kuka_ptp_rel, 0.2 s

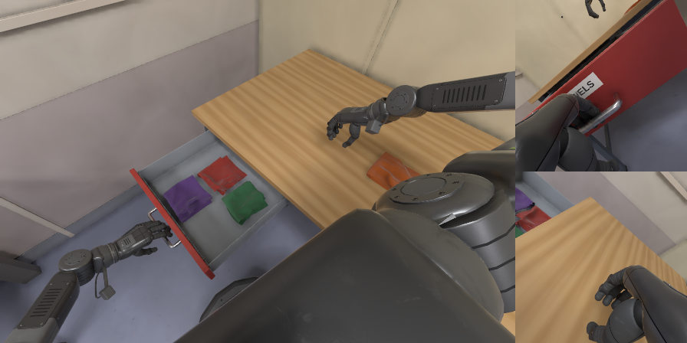R joints 37 109 -74 108 118 -16 -30, 305 -529 903, 0 1 -100, 99 16 0, 32, tips 15 23 124, 21 70 125, 4 70 125, -13 71 122, -28 73 109. L joints 29 27 -54 57 119 -52 -104, 424 92 673, 6 -42 -91, -13 90 -42, 56, tips 15 -11 124, 21 -82 126, 4 -82 125, -13 -83 122, -28 -85 109. Torso joints 334. Base. Head -34 54. Camera 58 -43 1414, 47 -33 -82, -56 -83 1

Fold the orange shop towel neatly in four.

R: PTP_REL {A1 11.06, A2 1.92, A3 -11.01, A4 -4.02, A5 10.70, A6 -4.09, A7 -15.05}
R: GRIP(32.4)
L: PTP_REL {A1 0.01, A2 -0.02, A3 0.02, A4 -0.07, A5 0.02, A6 -0.05, A7 -0.04}
L: GRIP(56.3)
